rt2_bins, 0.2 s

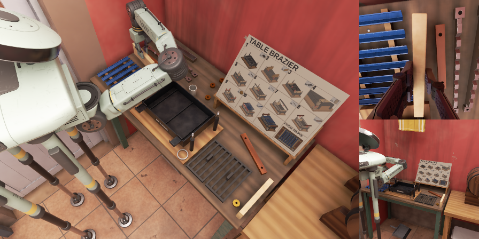R 569 336 120, 0 0 -100, 99 16 0, 20. Base. Camera 281 -621 1022, 25 48 -84, 89 -46 0

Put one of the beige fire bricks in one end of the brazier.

0 126 109 143 128 128 100 230 128 128 128
